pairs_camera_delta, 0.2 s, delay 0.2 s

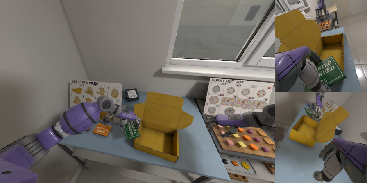R 408 212 475, 0 80 61, -84 -33 44, 42, tips 15 18 124, 21 75 125, 4 75 126, -13 76 122. L -40 216 533, 6 89 45, -96 18 -23, 74, tips 15 -3 125, 21 -91 126, 4 -92 125, -12 -91 121. Base. Camera 1395, 0 -80 -60

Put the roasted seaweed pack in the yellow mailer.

R: position x=+0 y=+0 z=+0 grip=+1 thumb thumb_x=+0 thumb_y=+0 thumb_z=+0 index index_x=+0 index_y=+0 index_z=+0 middle middle_x=+0 middle_y=+0 middle_z=+0 ring ring_x=+0 ring_y=-1 ring_z=+0 | L: position x=+45 y=+0 z=-6 rotation rx=+1.4 ry=-14.5 rz=-10.1 grip=-15 thumb thumb_x=-1 thumb_y=-22 thumb_z=-1 index index_x=-1 index_y=+11 index_z=+1 middle middle_x=+0 middle_y=+7 middle_z=+0 ring ring_x=+1 ring_y=+5 ring_z=+0 | base forward=+0 left=+0 turn_left=+0.0
